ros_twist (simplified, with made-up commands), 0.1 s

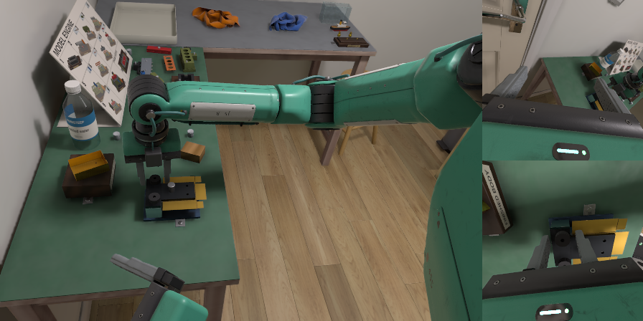R 573 -346 790, 1 0 -100, -88 -47 -1, 42. L 470 28 985, 86 -31 -40, -17 -92 35, 110. Base. Camera 318 155 1379, 10 -72 -69, -97 -23 10

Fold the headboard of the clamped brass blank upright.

right_twist: {linear: {x: -0.003, y: -0.001, z: 0.039}, angular: {x: 0.00, y: 0.00, z: 0.00}}
right_gripper: {position: 0.042}
left_twist: {linear: {x: 0.000, y: 0.000, z: 0.000}, angular: {x: 0.00, y: 0.00, z: 0.00}}
left_gripper: {position: 0.110}
cmd_vel: {linear: {x: 0.000, y: 0.000}, angular: {z: 0.00}}
